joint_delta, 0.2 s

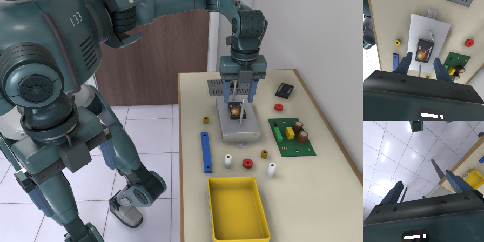R joints 108 42 -90 113 -73 96 -108, 391 -144 946, 0 0 -100, 0 100 0, 110. L joints 82 73 -78 115 90 -95 -5, 395 332 851, 0 -1 -100, 73 68 -1, 56. Torso joints 268. Base. Camera 710 -232 1325, -52 54 -66, 74 67 -3

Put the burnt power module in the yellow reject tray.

R498500499501498498501500 L476503473501470544497500 T502 B500500500
